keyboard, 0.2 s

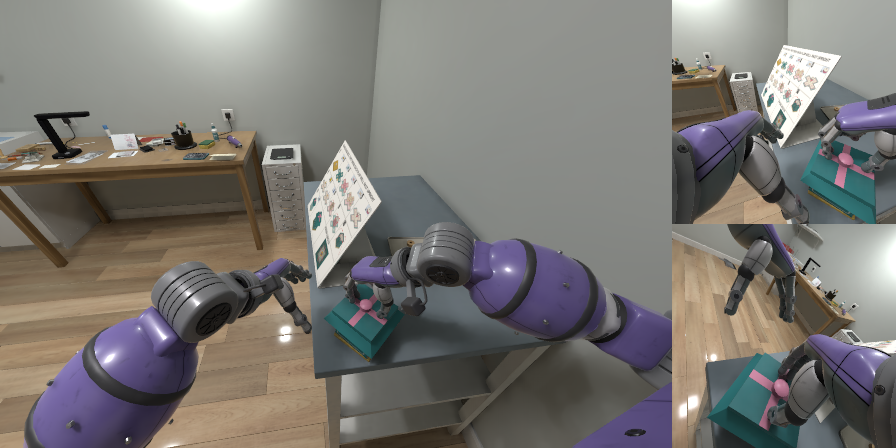R 62 433 306, -1 100 0, -76 -1 65, 48, tips 15 13 124, 24 75 126, 6 76 125, -10 40 65. L -59 396 291, 53 85 6, 12 0 -99, 96, tips 15 12 123, 21 -105 124, 4 -106 126, -13 -107 122. Base. Camera 543, 0 60 80, 100 0 0

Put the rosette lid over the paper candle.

R> a1 r25 x13 thumb 1 13 -1 index 0 -3 -1 middle 0 -6 -1 ring 0 1 -2
